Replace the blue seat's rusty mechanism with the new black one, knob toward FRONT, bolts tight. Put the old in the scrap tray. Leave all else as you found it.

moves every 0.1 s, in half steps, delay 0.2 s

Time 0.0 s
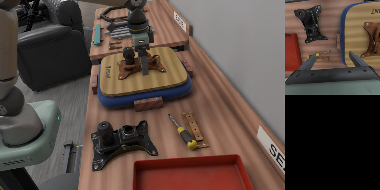C536 R490600430500600500487500599110e403523415

hold
B500505500
B500517500
B500529500
B500531500
B500522500
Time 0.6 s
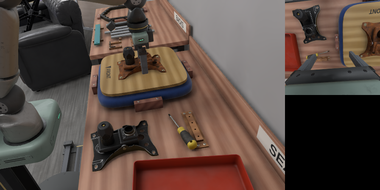C536 R489600437500600500487500599110e402523421

hold
hold
hold
hold
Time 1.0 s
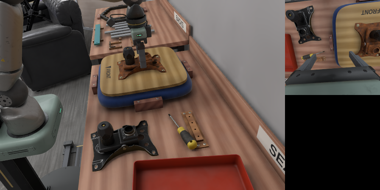C536 R488600442500600500487500599110e401523427

hold
hold
R511510480500516498500
R524522460502532498500
R534536444502542498500
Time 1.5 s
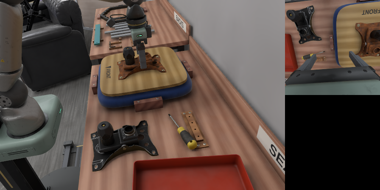C536 R489600441501600500491500600110e402523426

R541546435501548496500
R542552429501550496500
R542552429503548495460
R544552429503548495460
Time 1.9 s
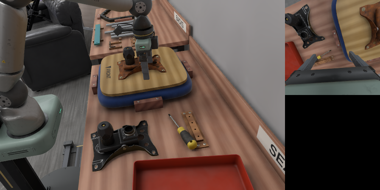C536 R497608429503600501521499598110e409526424

R544552429504550497474
R544554429504550497500
R542554429503548495500
R542552431503548495500
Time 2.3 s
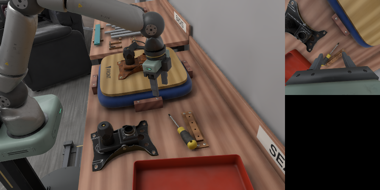C536 R507622411505600502560495580063e419533420

R542552431505548495500
R541550433506546497500
R537546436504544497500
R535542446504538497500
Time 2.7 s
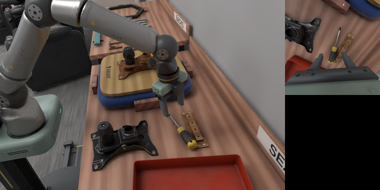C536 R516632398509600503582491556063e430542415

R528536455504532497500
R519528467502522498500
R513522478502512498500
R507514491502506498500
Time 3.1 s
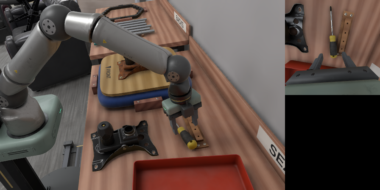C536 R522641386511599503594489531063e436550411

R502506498500502500500
hold
hold
hold
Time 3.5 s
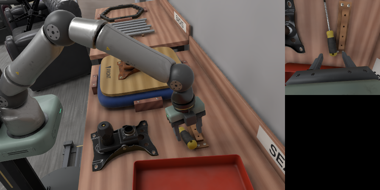C536 R524643384511599503595488527063e437552410

R498518500
R498536498
R498540498
R498532498
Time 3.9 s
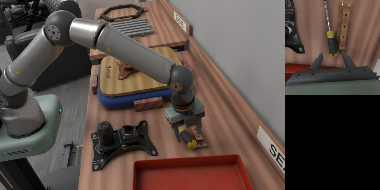C536 R523647384511599503595488528063e438553410

R498524498
R500516500
R500508500
R500506500
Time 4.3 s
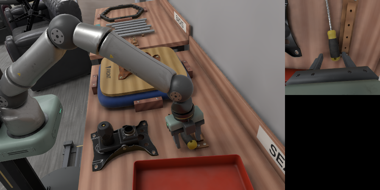C536 R523652384511599503595488528063e440555409

hold
R500502500
R500500500500500500475
hold
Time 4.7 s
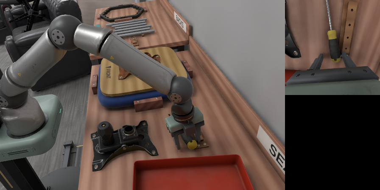C536 R523653384511599503595488528063e440555409

hold
hold
R500502500
R500506500
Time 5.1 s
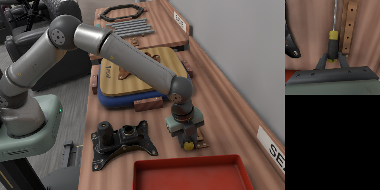C536 R523653384511599503595488528038e440555409

R500510500
R500510500
hold
R498504500
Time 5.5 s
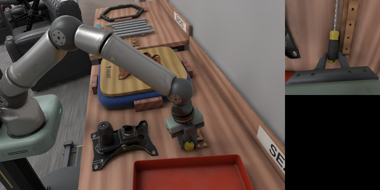C536 R523655384511599503595488528038e440556409

R498502500500500500462
hold
hold
hold
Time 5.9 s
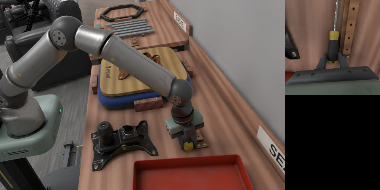C536 R523655384511599503595488528034e440556409

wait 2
R500480498492500511500
R500460498481500519500
R502444500471502510500
R500434498465502497500
R501426496460500490500
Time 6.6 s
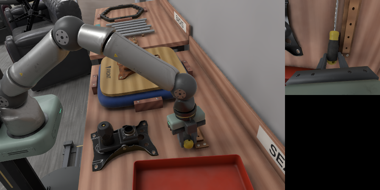C536 R523650384503600494596499528034e441556416

R501424496452500487500
R501422496445500484500
R501418496441500482500
R503420495439500483500
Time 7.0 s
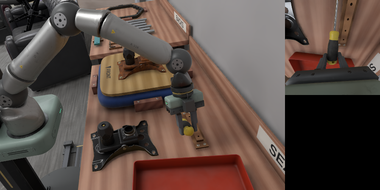C536 R523634383511592461596500527034e435548434

R504424497437500481500
R502434498437500481500
R502446498439500483500
R502460498441500484500
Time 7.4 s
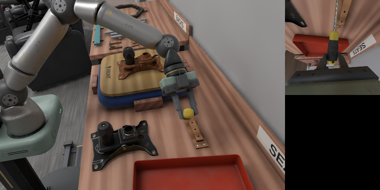C536 R523615381523558422596500527034e430551457

R500472500445500486500
R500486502454500487500e509592574
R500498502464500489500
R500506500475500492500
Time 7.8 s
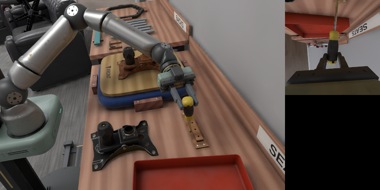C536 R523609381527520406596500527034e432569477

R500510500483500494500
R500516500492500497500
R500518500
R500512500
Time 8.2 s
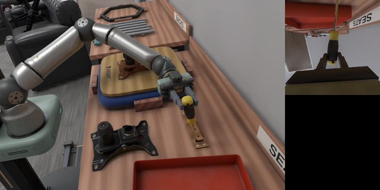C536 R523611381527505404596500527034e433581482

R500512500500500502500
hold
hold
R502514498513500508507
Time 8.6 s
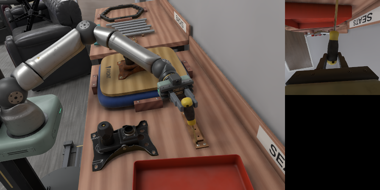C536 R523611381528504404596499528034e433582483

R502516498526500510500
R502518500536498513500
R502520502541498516500
R502522502547498515500
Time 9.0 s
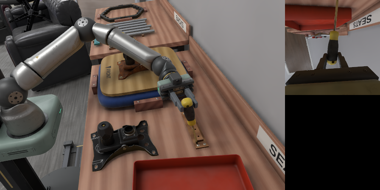C536 R523611381527515405596499527034e433571477

R503524504551498517500
R503526506553498517500
R503526508555498516500
R503526510557498516500
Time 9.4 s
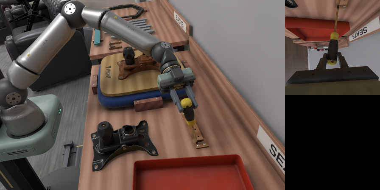C536 R523613381523552418596500527035e430552459

R503526508557498516500
R503526510557498516500
R501526510555498516500
R501526510553498517500
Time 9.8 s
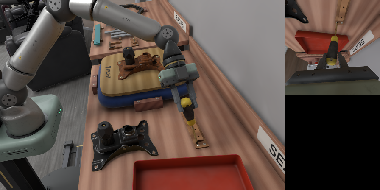C536 R523614382516582445596499527035e430543438

R499526508551498517500
R499524506549498517500
R497522507545498518500
R497520507539498515500
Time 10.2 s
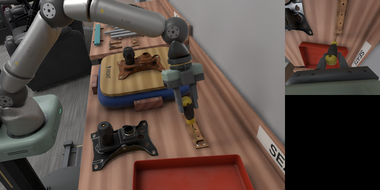C536 R523615383508597478596498527035e433545423

R497518505530498514500
R496516503518498510500
R496516503507498507500
hold
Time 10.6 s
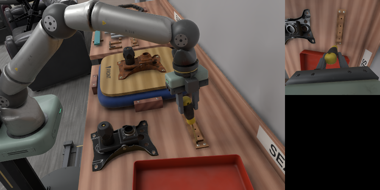C536 R523616384503600499596498527035e436549414

hold
hold
R504512499
R512510500
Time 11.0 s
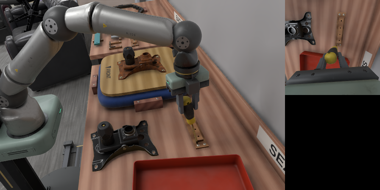C536 R523616384503600500596498528035e436549414

R520506499
R526504500
R531502502
R527502502
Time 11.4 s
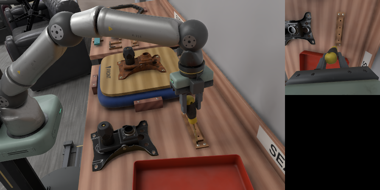C536 R527616384500600500596500528035e441555412

R520502501
R514502500500500500507
R508502499
R504502499502500498507
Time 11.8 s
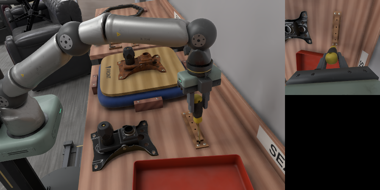C536 R531616384499600499596501528033e445562410

R502502500502500498507
hold
R500500500500500500507
hold
hold
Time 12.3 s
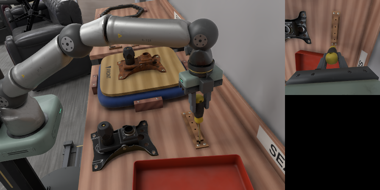C536 R531616384500600500596500527032e445562410

R494482501
R484466502
R461462510
R439472523
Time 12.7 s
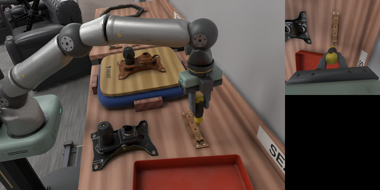C536 R530612384500600500596500527032e443559410

R437482550500504500500
R450494572500508502500
R468502586500510502500
R477504590500510500500
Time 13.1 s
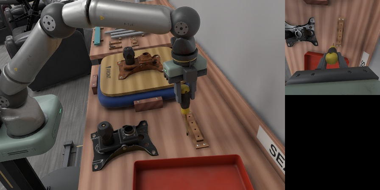C536 R519608392501600500597499525032e431543419

R481504592500508500500
R481504592500508500500
R484506583500506500500
R484508573500504500500
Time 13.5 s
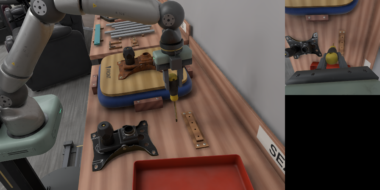C536 R513609412500600500598500518032e424537429

R489520552
R494532531
R498532512
R499526504
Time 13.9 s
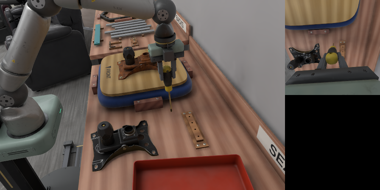C536 R511614427500600499599500516032e422536434

R500516500
R501508496
R502506484
R506506469
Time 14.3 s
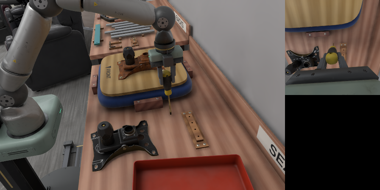C536 R510617427501600500599500516032e423536434

R507510452
R508514442
R507520434
R508526430
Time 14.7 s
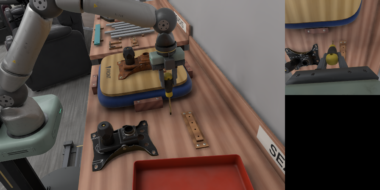C536 R512618420502600500599498516032e424537430

R510536428
R512544428
R512548432
R511554436
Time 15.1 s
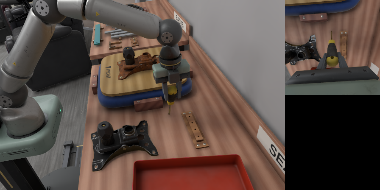C536 R514625403500600500599500516032e430542424

R508560444
R507564450
R506566461
R505566467
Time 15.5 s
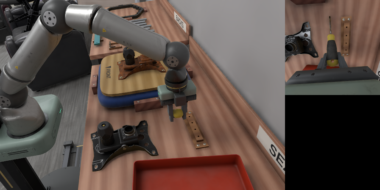C536 R516636391500600500599500516032e436548418

R505560477500500500500
R504554483
R501544490
R501534494
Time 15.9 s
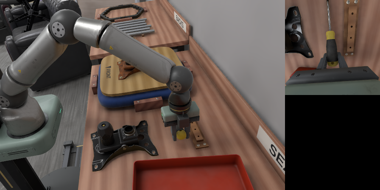C536 R517652384500600501599500516032e441555414

R500518498
hold
hold
hold
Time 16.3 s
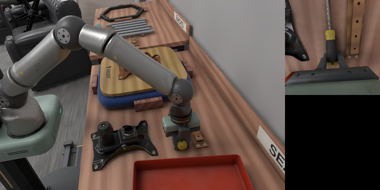C536 R517656384500600500599500516032e442557414

R500500500500500500516
hold
hold
hold
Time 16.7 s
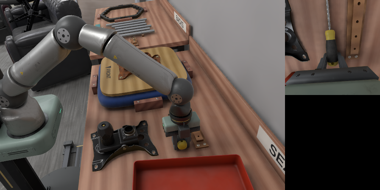C536 R517656384500600500599500516048e442557414

hold
hold
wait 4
R498498500501502492500
R496494499502504484500
